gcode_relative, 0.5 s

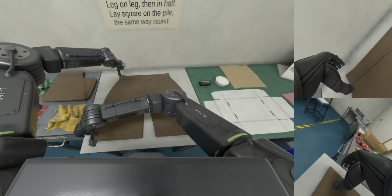R 242 278 844, 0 0 -100, -5 100 0, 48, tips 13 9 105, 18 70 106, 3 69 105, -10 70 102, -23 72 92. L 664 182 864, 0 0 -100, -100 8 0, 57, tips 13 -4 105, 18 -74 106, 3 -74 105, -10 -75 102, -23 -76 91. Base. Head 0 56. Camera 125 2 1335, 56 0 -83, 0 -100 0

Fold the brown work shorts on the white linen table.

T1 G91 G1 X-1.4 Y-4.9 Z-16.8
T2 G91 G1 X-4.4 Y3.3 Z-31.4 A0.1 B0.1 C0.9 S56.9
